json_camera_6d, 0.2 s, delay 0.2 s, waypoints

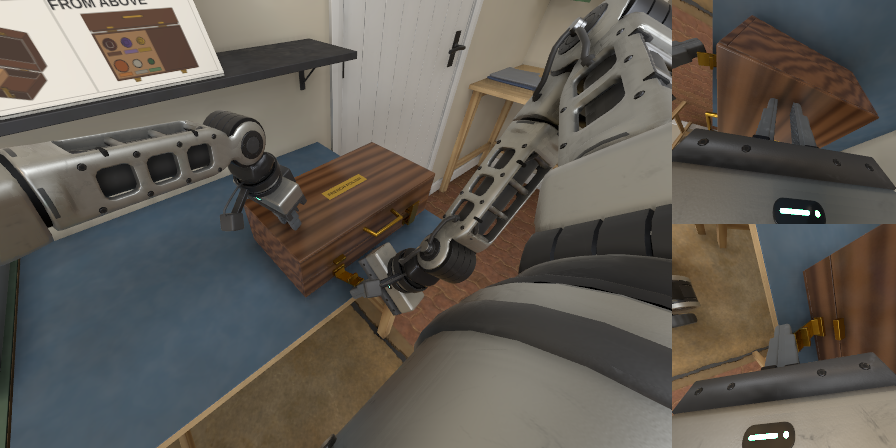R 44 136 522, -54 42 73, -54 -83 9, 0. L -91 -8 513, 19 49 85, -80 -42 42, 19. Base. Head -40 45. Camera 499, 0 -71 -70
{"right": {"position": [0.044, 0.136, 0.522], "rotation": [-0.646, 0.352, -0.677, -0.544, -0.835, 0.085], "gripper": 0.000}, "left": {"position": [-0.091, -0.008, 0.513], "rotation": [-0.564, 0.763, -0.315, -0.804, -0.420, 0.422], "gripper": 0.019}, "base": [0.000, 0.000, 0.000], "head": [-0.698, 0.786]}

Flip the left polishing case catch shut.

{"right": {"position": [0.045, 0.132, 0.525], "rotation": [-0.645, 0.357, -0.675, -0.549, -0.831, 0.085], "gripper": 0.000}, "left": {"position": [-0.090, 0.005, 0.527], "rotation": [-0.569, 0.758, -0.317, -0.800, -0.422, 0.426], "gripper": 0.020}, "base": [0.000, 0.000, 0.000], "head": [-0.693, 0.786]}
